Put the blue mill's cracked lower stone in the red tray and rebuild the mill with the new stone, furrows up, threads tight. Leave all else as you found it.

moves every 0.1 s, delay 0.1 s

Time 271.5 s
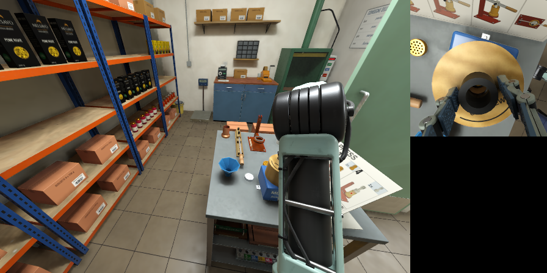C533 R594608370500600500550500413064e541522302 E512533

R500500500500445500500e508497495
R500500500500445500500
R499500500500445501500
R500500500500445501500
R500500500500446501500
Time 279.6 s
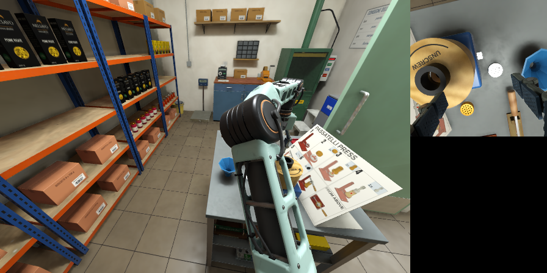C533 R571598379500600500400500505110e519530309 E512533

R454524520500491501500
R456528519500491501500
R458532518500492500500
R460535517501492500500
R463538515501491501500
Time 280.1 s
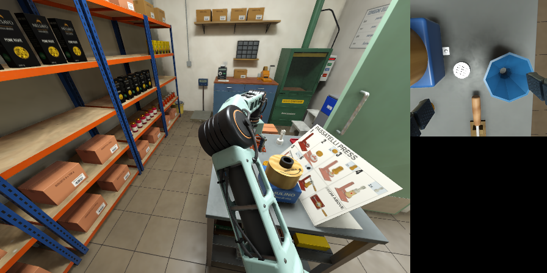C533 R547612389501600499401500489138e509537311 E512533

R471541512500492501500
R478542510500493500500e488520509
R487534506501494500500e491515506
R494523502501496501500e495508503
R500511500
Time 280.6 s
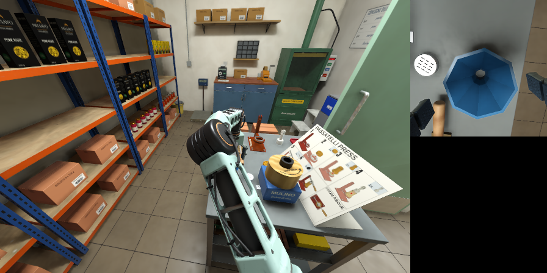C533 R532633395501600499403500475138e502546315 E512533

hold
hold
hold
hold
R499506500500499500500
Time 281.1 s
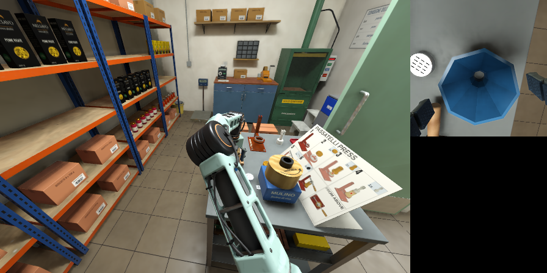C533 R532637395500600500403500474138e502547316 E512533

R499512499
R499514499
R499511500
R500505500
hold
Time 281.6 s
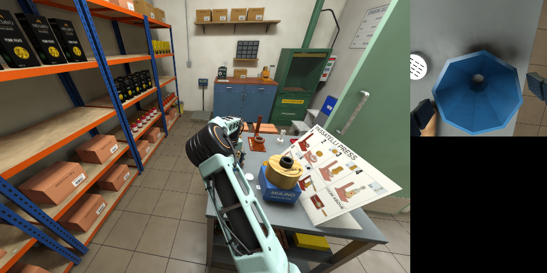C533 R531642395500600500404500473138e501549317 E512533

hold
R500500500500499500474
hold
hold
hold
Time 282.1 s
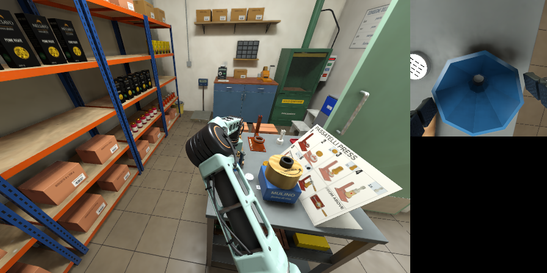C533 R532642395500600500404500472127e501549317 E512533

hold
hold
hold
R500500500500500499496
hold
hold
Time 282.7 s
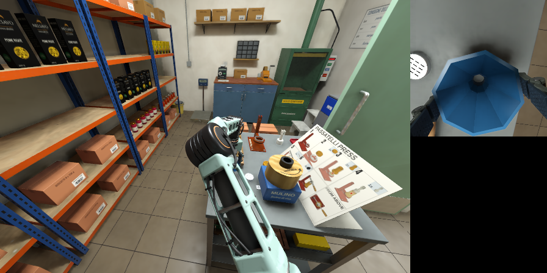C533 R532642395500600500404500472115e501549317 E512533

hold
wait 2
R502488500
R504475499
R511462495
R519456491500501501500
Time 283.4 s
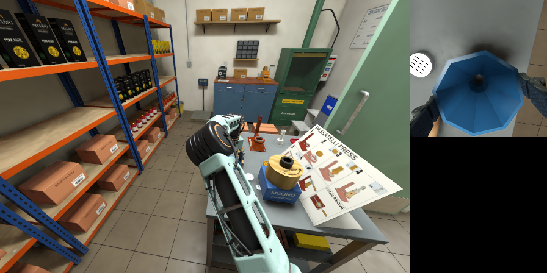C533 R533637395501600500404500472115e502547315 E512533

R526454489
R529456488
R531458488e514485493
R532459487
R533460487
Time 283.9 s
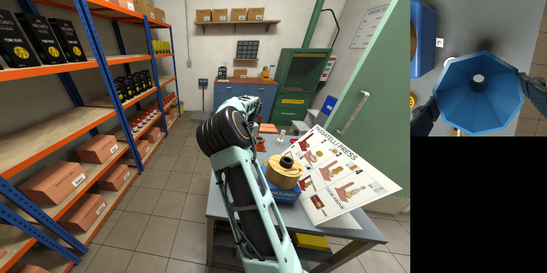C533 R546613389500600500404500473115e509535310 E512533

R535460486
R536462485
R536464485
R538464485
R539466484
